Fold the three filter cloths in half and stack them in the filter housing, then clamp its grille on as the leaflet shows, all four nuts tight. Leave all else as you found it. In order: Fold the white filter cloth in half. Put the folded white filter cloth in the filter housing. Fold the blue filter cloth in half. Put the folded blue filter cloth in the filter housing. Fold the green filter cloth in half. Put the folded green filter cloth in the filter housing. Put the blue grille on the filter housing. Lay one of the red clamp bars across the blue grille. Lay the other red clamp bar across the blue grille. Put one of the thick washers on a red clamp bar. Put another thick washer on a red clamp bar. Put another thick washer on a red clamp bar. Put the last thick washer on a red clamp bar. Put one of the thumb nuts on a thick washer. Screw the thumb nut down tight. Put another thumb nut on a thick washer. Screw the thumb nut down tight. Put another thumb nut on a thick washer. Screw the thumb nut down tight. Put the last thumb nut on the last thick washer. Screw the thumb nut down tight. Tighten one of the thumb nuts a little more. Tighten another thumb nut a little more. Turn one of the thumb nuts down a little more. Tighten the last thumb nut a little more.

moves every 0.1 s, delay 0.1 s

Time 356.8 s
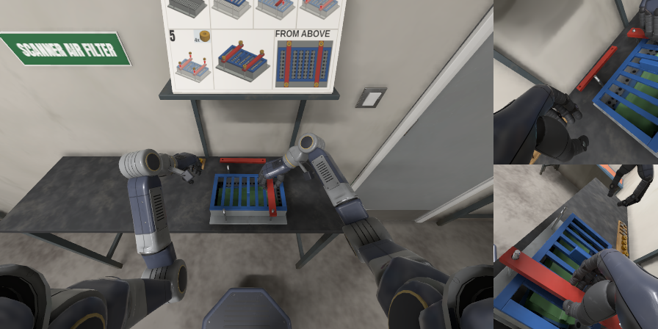C549 R521653351498600497400497494021t515527625i520563625m504563626r488563621l472559609e576620289 L450633348503600506466507406026t515473624i521433625m504432625r488432622l473430609e448636267 E500549

R500503499
R500503499
R500503499
R500503499
R500504499
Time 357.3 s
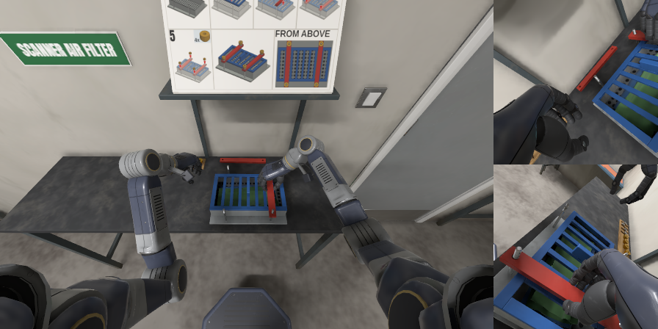C549 R521655351497600497400497495021t515527625i520563625m504563626r487563621l472559609e575621288 L450633348503600506466507406026t515473624i521433625m504432625r488432622l473430609e448636267 E500549

R500503499
hold
hold
R500499499
hold
